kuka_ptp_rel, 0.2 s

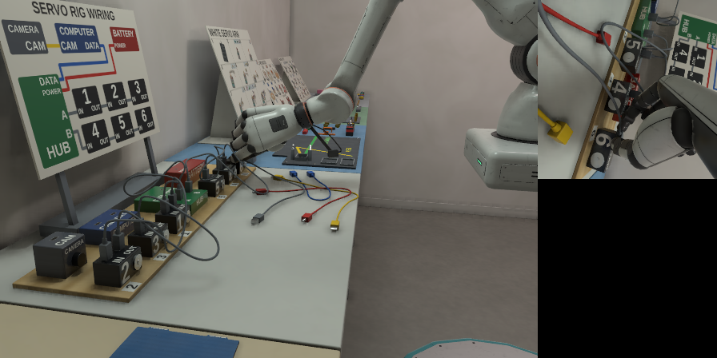R joints -2 38 119 7 -51 -55, 754 9 62, 72 -49 -50, 56 83 0, 0, tips 29 49 177, 31 82 177, 8 53 98, -14 52 85, -30 52 79. Torso joints 584. Base. Camera 408 1160 344, 22 -94 -28, -97 -23 1

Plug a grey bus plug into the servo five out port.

PTP_REL {A1 -0.14, A2 -0.38, A3 0.20, A4 0.32, A5 0.14, A6 -0.38}
SET_thumb({thumb_x 1.7, thumb_y -0.8, thumb_z 0.0})
